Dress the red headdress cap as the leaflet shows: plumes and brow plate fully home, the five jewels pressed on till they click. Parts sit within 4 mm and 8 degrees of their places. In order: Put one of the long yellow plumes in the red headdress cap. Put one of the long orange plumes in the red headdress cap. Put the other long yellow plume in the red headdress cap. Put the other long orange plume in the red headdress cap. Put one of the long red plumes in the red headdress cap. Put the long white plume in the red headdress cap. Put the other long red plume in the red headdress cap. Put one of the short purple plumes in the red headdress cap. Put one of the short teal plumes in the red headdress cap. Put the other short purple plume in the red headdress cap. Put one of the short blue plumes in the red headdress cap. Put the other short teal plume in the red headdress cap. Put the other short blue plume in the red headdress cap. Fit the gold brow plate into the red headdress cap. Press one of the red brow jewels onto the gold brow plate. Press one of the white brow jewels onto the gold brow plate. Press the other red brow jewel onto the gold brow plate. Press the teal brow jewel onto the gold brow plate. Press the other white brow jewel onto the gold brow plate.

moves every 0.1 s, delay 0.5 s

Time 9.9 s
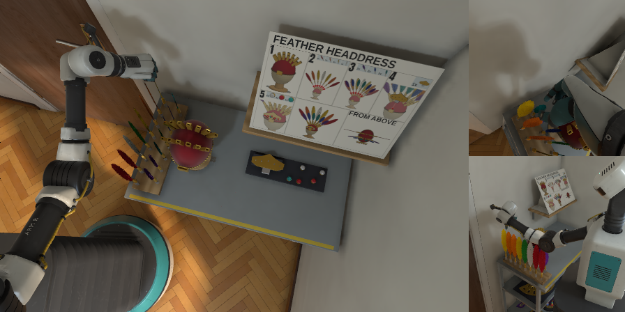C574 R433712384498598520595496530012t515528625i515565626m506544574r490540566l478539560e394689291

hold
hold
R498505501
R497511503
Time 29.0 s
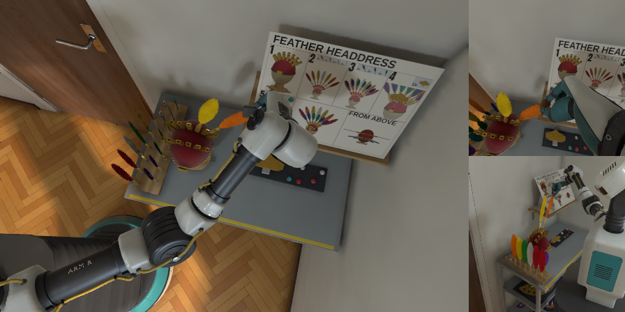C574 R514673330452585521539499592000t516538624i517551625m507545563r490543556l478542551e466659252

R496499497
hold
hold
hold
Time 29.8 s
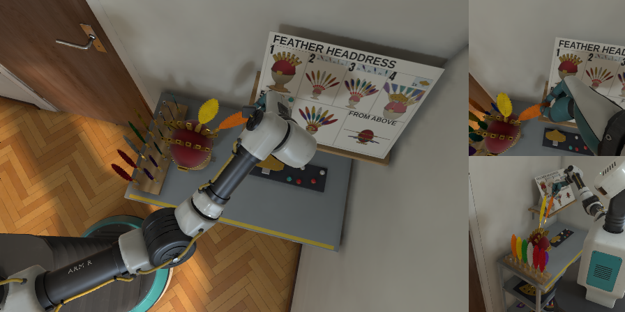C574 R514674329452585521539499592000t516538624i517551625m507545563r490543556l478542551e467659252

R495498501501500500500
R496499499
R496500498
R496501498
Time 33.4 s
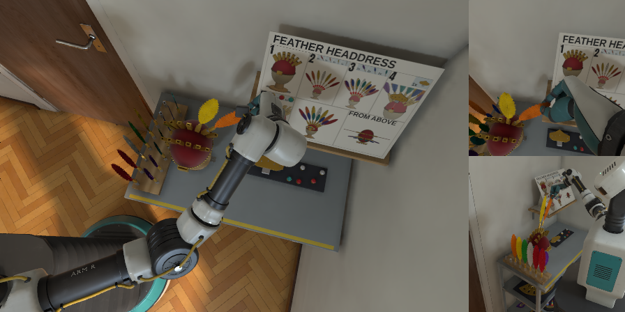C574 R510678331451584523542500591000t515539624i517551626m507545563r490543556l478542551e468663245

R496502499500501500500
R496502499
R496502499
R498498499
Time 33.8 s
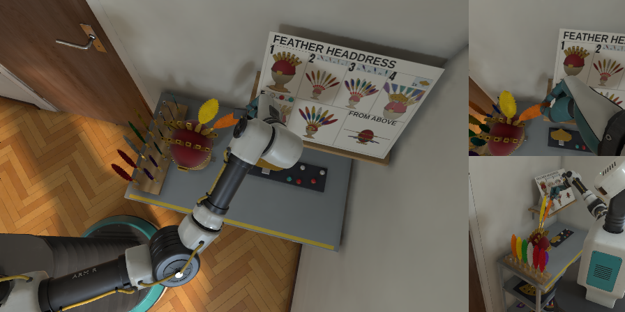C574 R509680331451584523543500590000t515539624i517551626m507545563r490543556l478542551e469664242

hold
hold
hold
hold
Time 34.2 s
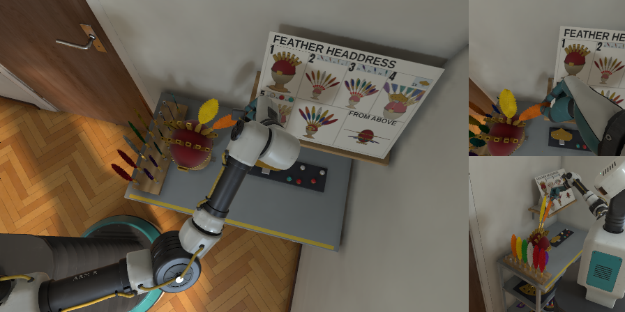C574 R509681331451584524544500590000t515539624i517552626m507545563r490543556l478542551e470664240

hold
Rt501508497i501492497
Rt500503499i500497499
Rt500499500i500501500
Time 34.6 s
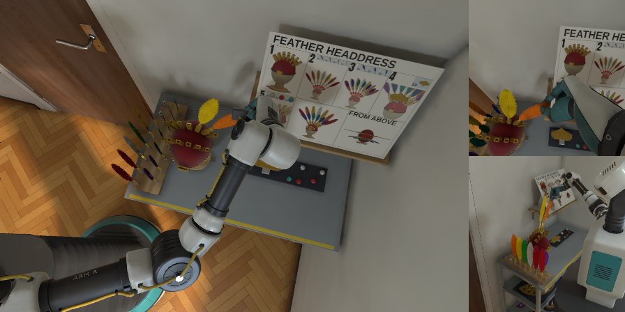C574 R509681331451584523544500590000t515539624i517552626m507545563r490543556l478542551e470664241

Rt500497500i500503500
Rt500495500i499505500
Rt501491500i499511499m500499505r500500503l500498503
Rt500495500i499509500m500499504r500499504l500499503
R498499498t500498500m500499507r500498507l501498506
R499497498t500498500i500504500m500500504r500499504l500499504
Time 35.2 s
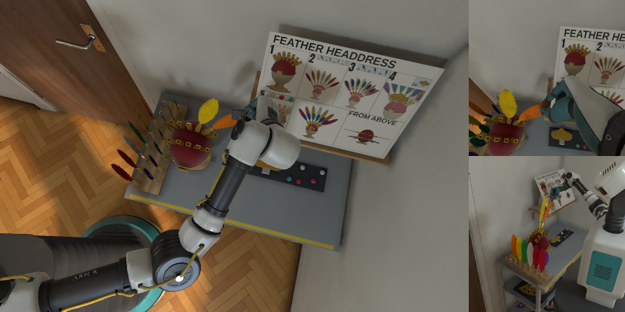C574 R509681331451584523544500590000t515537624i516553626m507545563r490543556l478542551e470664241

R503489496i500503500m500501504r500500504l500500503
R507481494m500500502r500500502l500500502
R507479494500499501500i499501500m500500502r500500502
R502481498499499501500m500500502r500500502
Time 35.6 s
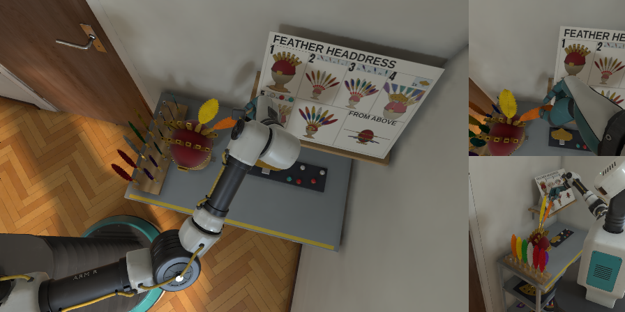C574 R509681331451584523544500590008t515530624i516563625m507544568r490541560l478540554e470664240

R492487506496499502500l501500501
R483494514492500502500m499500502r500499501
R476501521489504500500
R474508526487508498500l500499501
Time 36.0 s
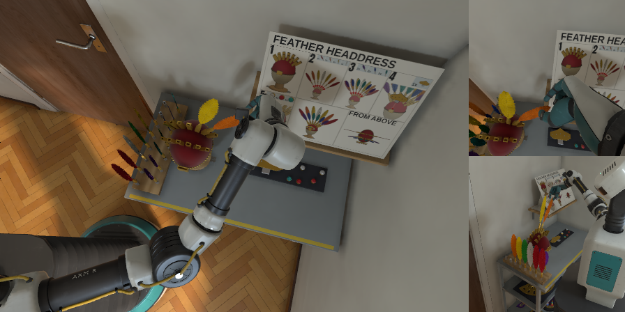C574 R512675329450584523543500590012t515528624i515566625m507544572r490541564l478540558e468662246

R474513527488511497500
R474515528489513496500
R474518527490514494500
R474518525492514493500
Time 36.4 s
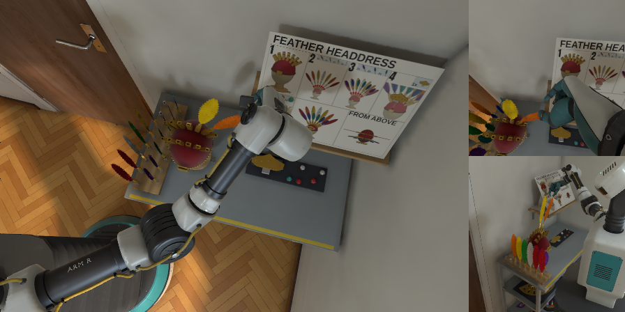C574 R508672334448584517543509590012t515528624i515566625m506544574r490540566l479540559e463660259

R472520524494515493500
R471520523495516493500
R470522523496516492500
R469524523498516492500
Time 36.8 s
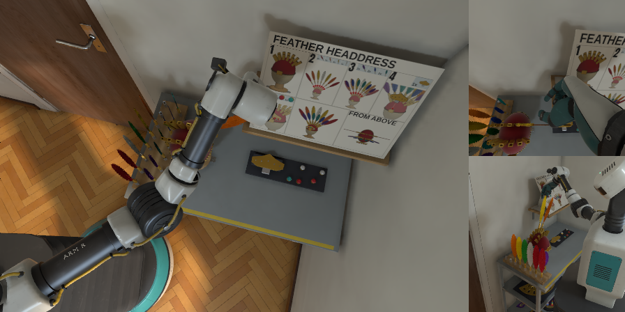C574 R498679346455589510559521578012t515528624i515566625m506544574r490540566l479539560e454666270

R469526521499515492500
R469526520500514491500
R472523517502513492500
R476519514502510493500
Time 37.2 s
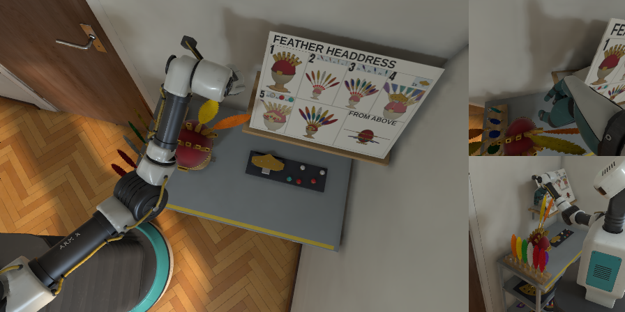C574 R487688357467594511577521560012t515528624i515566625m506544574r490540566l479539560e441677278

R486510507501505495500
R495502501
hold
hold
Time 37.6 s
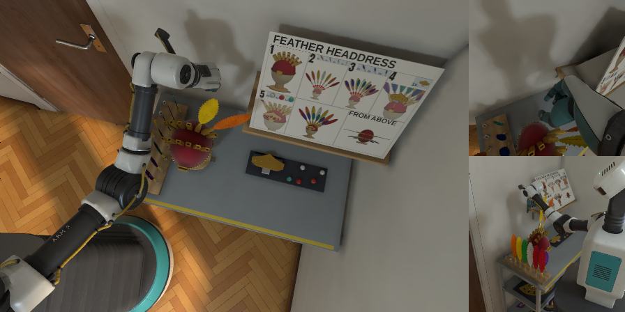C574 R475700367481597516590511542012t515528624i515566625m506544574r490540566l479539560e427686283

hold
hold
R500497500
hold
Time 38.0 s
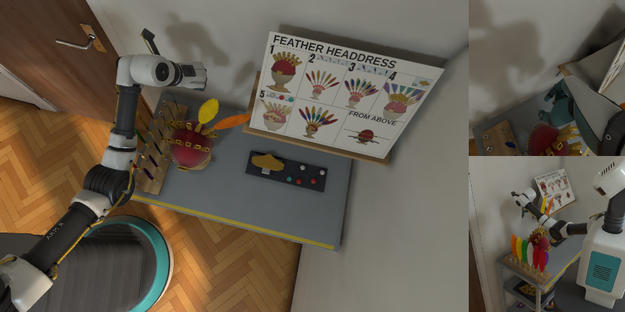C574 R470704370488598518593505535012t515528624i515566625m506544574r490540566l479539560e422688284

hold
hold
B498502500
B494510501
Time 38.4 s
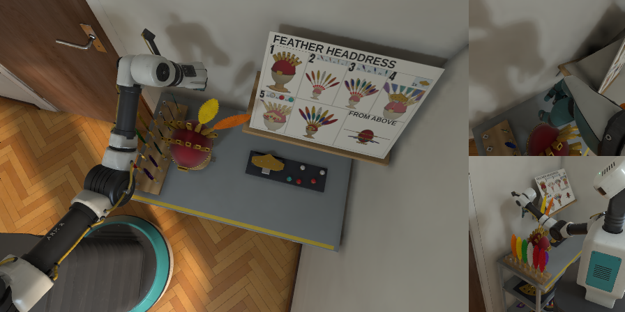C574 R471704370488598518593505535012t515528624i515566625m506544574r490540566l479539560e422688284

B488520503
B481529505
B476537506
B473542507
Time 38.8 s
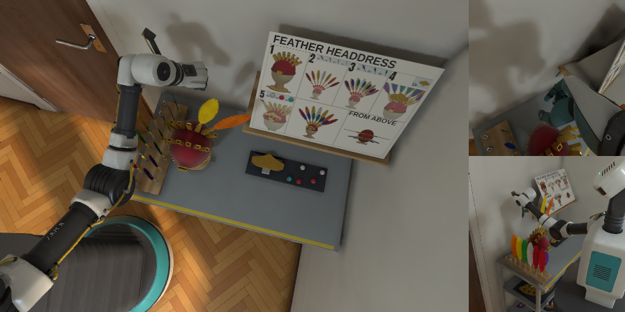C574 R471705370488598518593505535012t515528624i515566625m506544574r490540566l479539560e422688284

B471544507
B471544507
B474540507
B478534506
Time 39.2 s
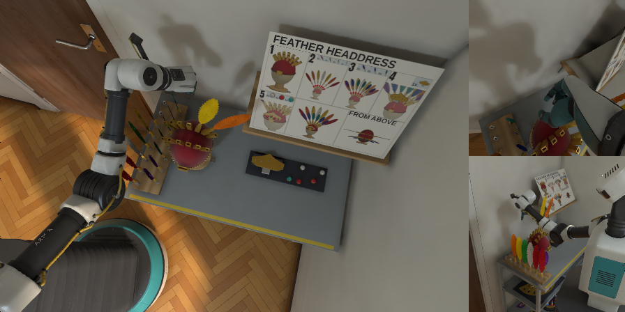C574 R457704364487598518593505537012t515528624i515566625m506544574r490540566l479539560e409689278

B483527504
B489518503
hold
hold
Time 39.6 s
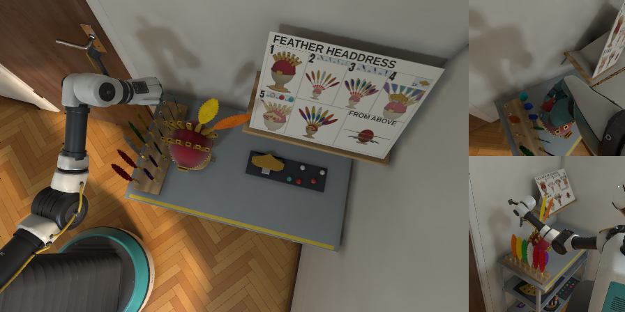C574 R432704354487598518592505539012t515528624i515566625m506544574r490540566l479539560e389688268

hold
hold
hold
hold
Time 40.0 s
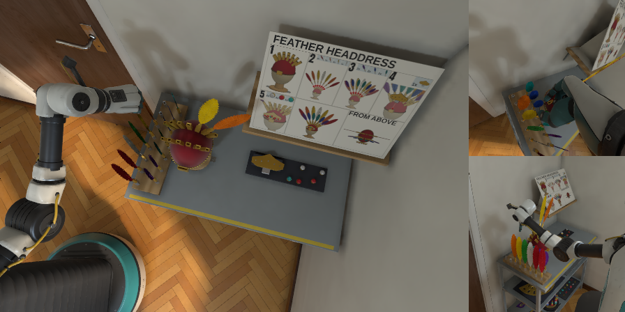C574 R424704350487598518592505540012t515528624i515566625m506544574r490540566l479539560e381688263

hold
hold
hold
hold
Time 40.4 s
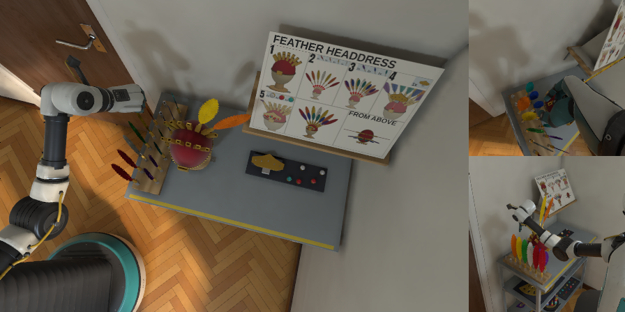C574 R426705351487598518592505540012t515528624i515566625m506544574r490540566l479539560e381688263

R497502497501503497500
R494506495502505495500
R492512494502506494500
R493514495502506494500
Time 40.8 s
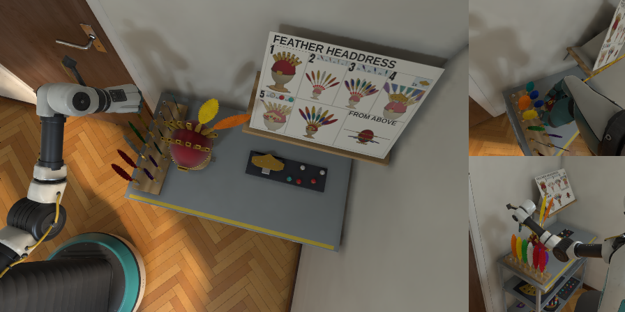C574 R425704351487598518592505540012t515528624i515566625m506544574r490540566l479539560e381688263

R495515499501504496500
R498514502501502498500
R499509501
hold
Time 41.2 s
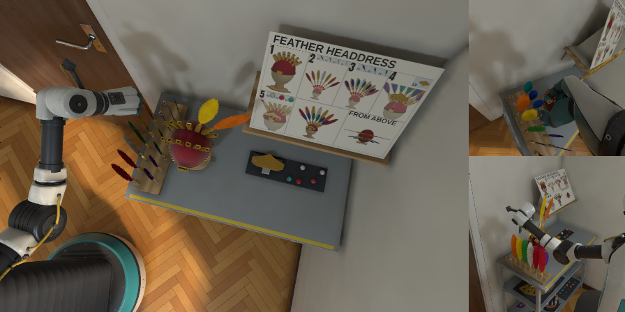C574 R424709350495598521594498533012t515528624i515566625m506544574r490540566l479539560e378693261

hold
hold
R498505500
R498511502
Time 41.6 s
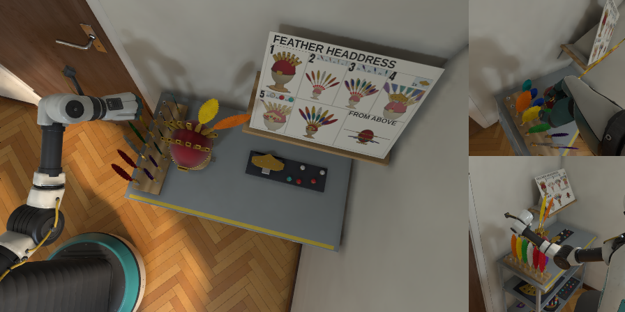C574 R423714350499598522595495530012t515528624i515566625m506544574r490540566l479539560e376696260

R498515502
R499514502
R498511501
R498507501
R498503500
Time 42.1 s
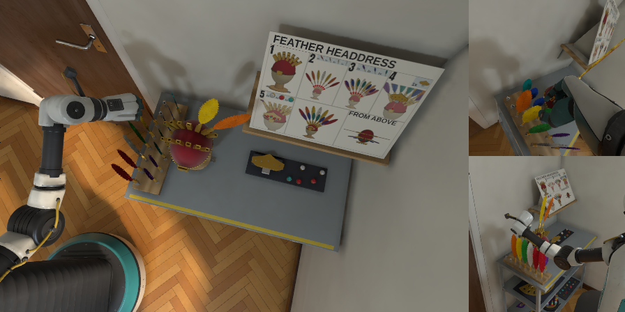C574 R423716351499598522595495530012t515528624i515566625m506544574r490540566l479539560e375696259

hold
hold
R499498499t500504500i501495500
hold
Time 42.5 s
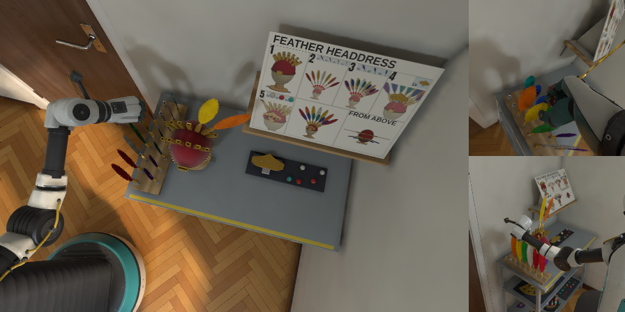C574 R423722352499598522595495530012t515528624i515566625m506544574r490540566l479539560e374697259

Rt500504500i500495500
Rt500504500i500495500
Ri500495500
Rt500504500i501495500
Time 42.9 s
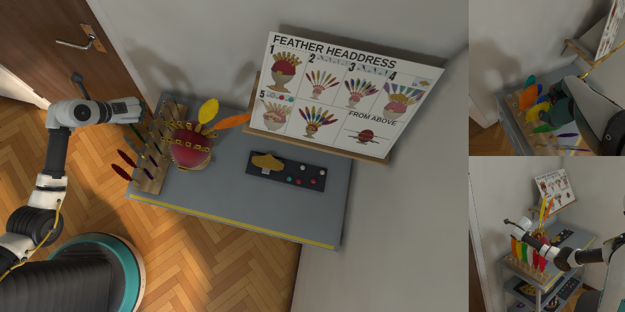C574 R423723352499598522595495530011t515529624i515565625m506544574r490540566l479539560e374697259

Rt500504500i501495500
Rt500504500i501495500
Rt499504500i500495500
Rt499504500
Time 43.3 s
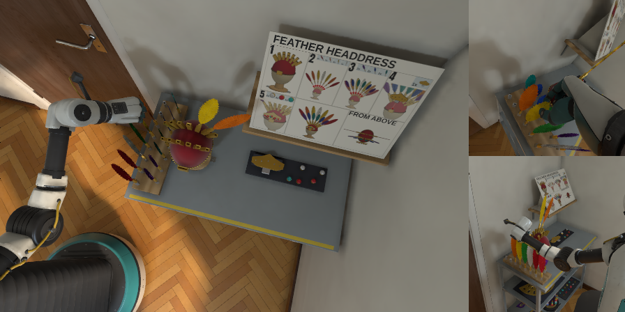C574 R423723352499598522595495530002t515534624i516558626m506544574r490540566l479539560e374697259

Rt500503499i500496498
Rt501507497i501492496m501499498r500501498l500501498
Rt502511496i502488495m501500497r500500497l501500497
Ri502489496m500500497r500500497l501501497
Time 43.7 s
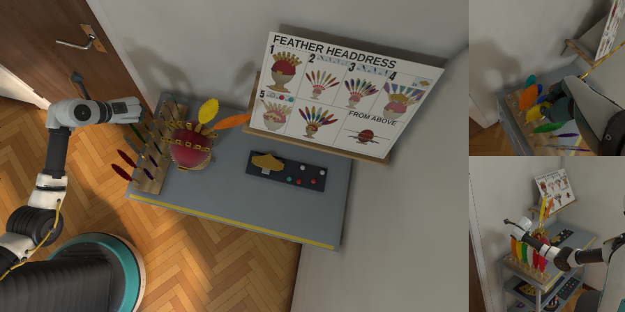C574 R423723352499598522595495530000t515538624i517554626m506544574r490540566l479539560e374697259

Rm500500497r500500497l501501497
Rm500500497r500500497
Rm500500497r500500497l500500498
Rm500500497r500500497l500500498
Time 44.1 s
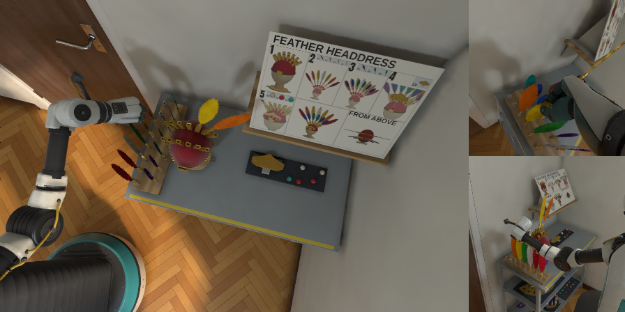C574 R423723352499598522595495530000t515539624i517552625m507544572r490540564l479539558e374697259

hold
R499497499m500500497r500501497l500501498
R499491499
R499485499m500500497l500501498
R499481499m500501498r499501499
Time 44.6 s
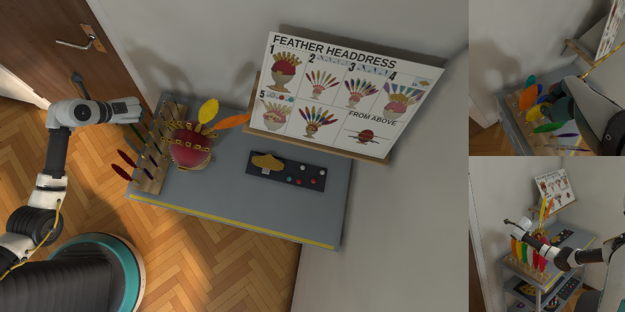C574 R423723352499598522595495530000t515539624i517552625m506544567r490540559l479540554e374697259

R500481498
R500482498
R501481498499500499500m500500499r500502499
R505477496499499499500
R508472495499497499500
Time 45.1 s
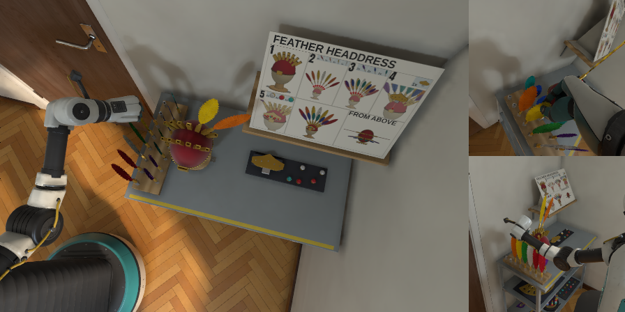C574 R423718352499598522595495530000t515539624i517552625m506544564r490541557l478541551e375696260

R512467494499492500500
R514462495500487500500
R515458498501484499500
R512459501502483499500
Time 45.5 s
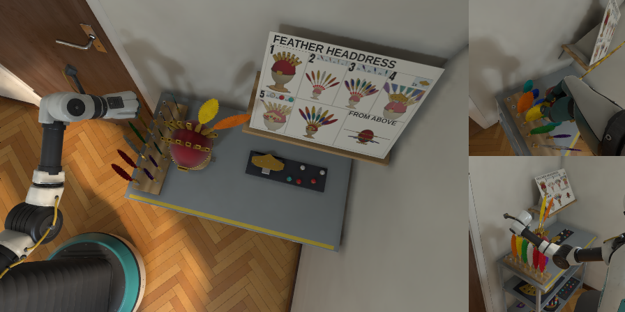C574 R424711352499598521595494531000t515539624i517552625m506545563r490543556l478541551e376693262

R508459502501483500500
R505461501498483501500
R502464498495484503500
R501468494493485503500
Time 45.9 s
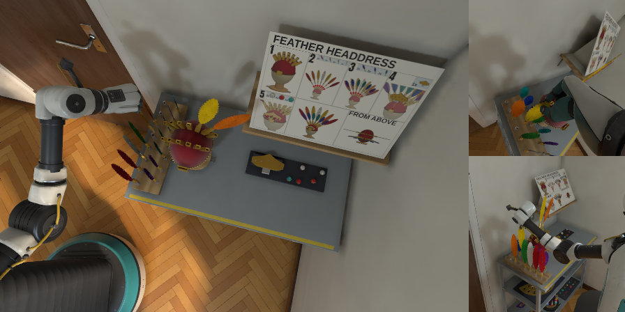C574 R429698350497598520590494544000t515539624i517552625m506545562r490543556l478541551e383688262

R501470492492484501500
R502472492492484498500
R504475493494484494500
R505477495497485492500
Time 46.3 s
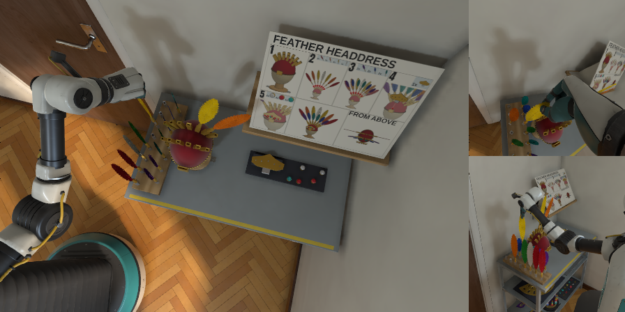C574 R433682351491598518576495565000t515539624i517552625m506545562r490543556l478541551e389676265

R507480497499486491500
R508482498500487490500
R508485499502489490500
R508490500503492492500
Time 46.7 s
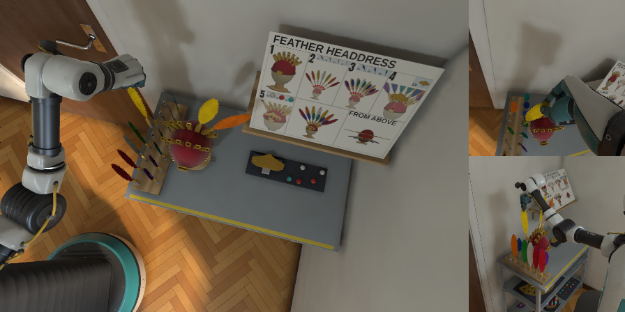C574 R434670348489599503559504581000t515539624i517552625m506545562r490543556l478541551e390663269

R508498499504496495500
R507504498504499498500
R504504498502500499500
hold
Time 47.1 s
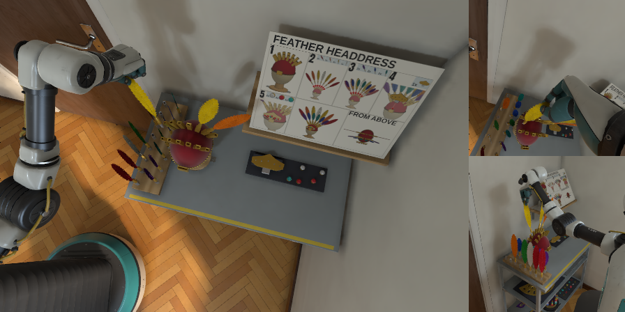C574 R438663347502600501541498591000t515539624i517552625m506545562r490543556l478541551e391658269

hold
hold
hold
hold
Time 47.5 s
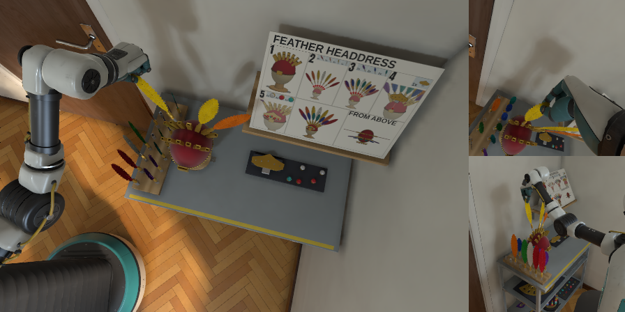C574 R442663348509599506536491593000t515539624i517552625m506545562r490543556l478541551e394661267

R498499498
hold
R498498498
hold
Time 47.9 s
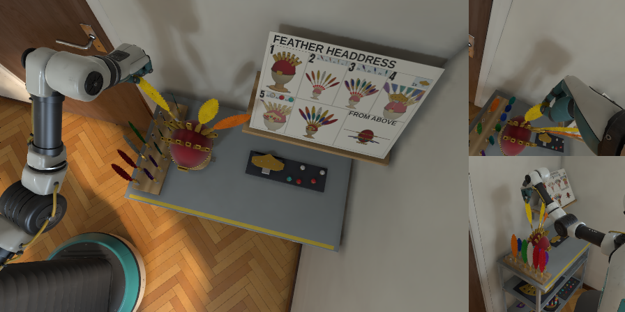C574 R442663348509599506535491593000t515539624i517552625m506545562r490543556l478541551e394661267

hold
hold
R500499498
R501500497
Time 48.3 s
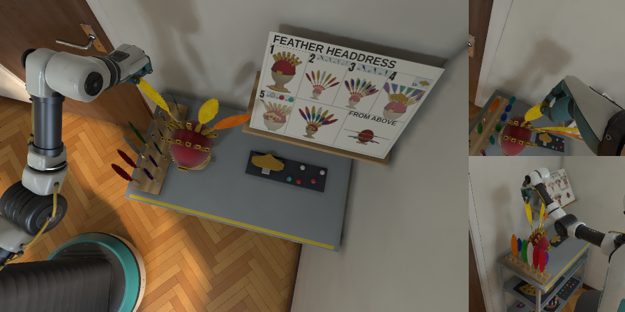C574 R442663348509599506535491593000t515539624i517552625m506545562r490543556l478541551e394662267

R501500497
R500500498
R499500498
R499501498
R500502498
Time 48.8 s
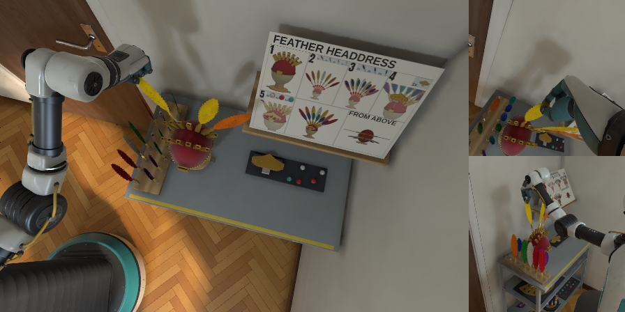C574 R443664348509599506535491593000t515539624i517552625m506545562r490543556l478541551e394662267

R500504498500499500500
R500504498
R499504499
R499503499
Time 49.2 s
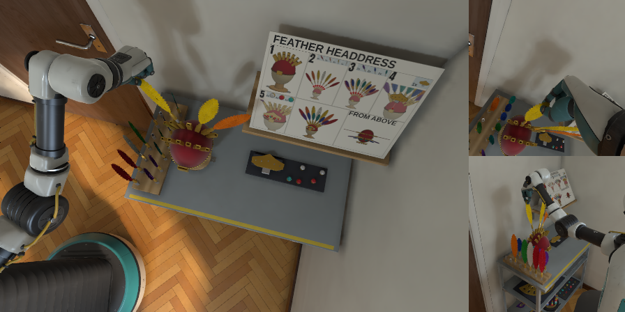C574 R443665347509599506535491593000t515539624i517552625m506545562r490543556l478541551e394663267

R499503498500499499500
R499503498
R499504498
R500504498500499500500t502511496i501491496
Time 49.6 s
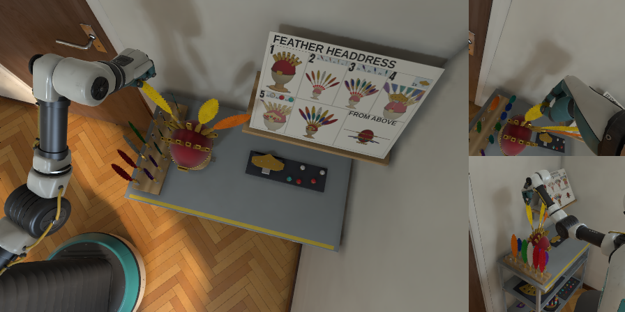C574 R444667347509599506535491593000t515539624i517552625m506545562r490543556l478541551e395664266

R500503498
R500502499
R499502499
R499502498
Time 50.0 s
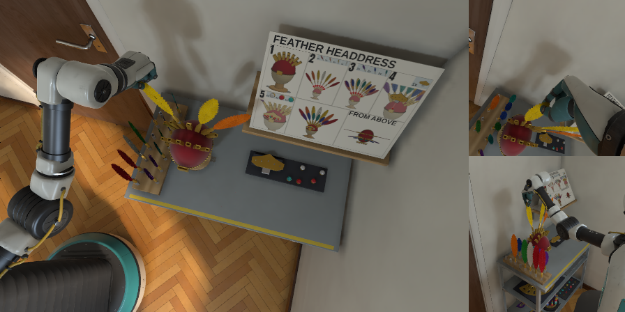C574 R444669347509599506534491594000t515539624i517552625m506545562r490543556l478541551e396666265

R499501498
R500501498
R500501498499500500500
R499498499500500500500
